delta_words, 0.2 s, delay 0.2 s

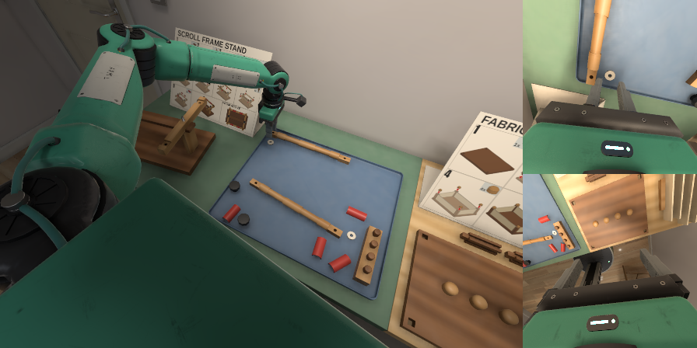R 499 265 61, 0 100 0, 80 0 -60, 110. L 35 588 637, 0 100 0, -41 0 -91, 29. Base. Head 37 53. Camera 652, 0 80 60, 100 0 0

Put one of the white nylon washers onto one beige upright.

R right 0 tipaway 0 L down 9 B500500500 E499500
